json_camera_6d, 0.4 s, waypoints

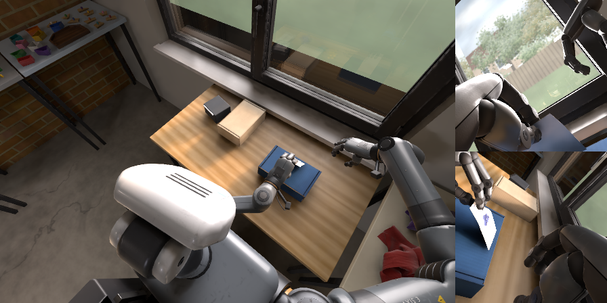R 454 27 820, 0 43 90, -57 -74 36, 40, tips 17 19 123, 26 75 124, 6 75 125, -15 75 121. L 274 47 862, 55 -22 81, -26 87 42, 0, tips 17 -41 123, 24 -52 124, 6 -55 124, -13 -49 120. Base. Camera 1672, -7 -51 -85
{"right": {"position": [0.454, 0.027, 0.820], "rotation": [-0.823, 0.512, -0.245, -0.568, -0.741, 0.358], "gripper": 0.040, "thumb": [0.017, 0.019, 0.123], "index": [0.026, 0.075, 0.124], "middle": [0.006, 0.075, 0.125], "ring": [-0.015, 0.075, 0.121]}, "left": {"position": [0.274, 0.047, 0.862], "rotation": [0.795, 0.440, -0.417, -0.261, 0.869, 0.420], "gripper": 0.000, "thumb": [0.017, -0.041, 0.123], "index": [0.024, -0.052, 0.124], "middle": [0.006, -0.055, 0.124], "ring": [-0.013, -0.049, 0.120]}, "base": [0.000, 0.000, 0.000]}

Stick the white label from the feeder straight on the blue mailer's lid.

{"right": {"position": [0.454, 0.027, 0.820], "rotation": [-0.823, 0.512, -0.245, -0.568, -0.741, 0.358], "gripper": 0.040, "thumb": [0.017, 0.018, 0.123], "index": [0.026, 0.075, 0.125], "middle": [0.006, 0.075, 0.124], "ring": [-0.015, 0.075, 0.121]}, "left": {"position": [0.264, 0.077, 0.884], "rotation": [0.798, 0.436, -0.415, -0.258, 0.871, 0.419], "gripper": 0.000, "thumb": [0.021, -0.068, 0.110], "index": [0.023, -0.036, 0.116], "middle": [0.006, -0.046, 0.119], "ring": [-0.013, -0.047, 0.119]}, "base": [0.000, 0.000, 0.000]}
